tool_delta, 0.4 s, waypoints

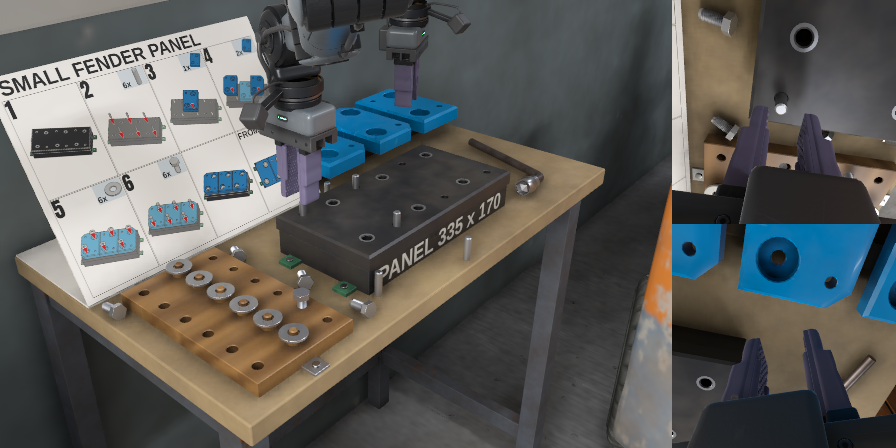R 113 411 1190, 0 100 0, 32 0 95, 30. L -55 429 873, 0 100 0, 74 0 -68, 25. Base. Camera 511, -1 48 88, 100 1 0

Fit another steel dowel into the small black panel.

R554373529500500453496 L395540479500500500516 B500500500
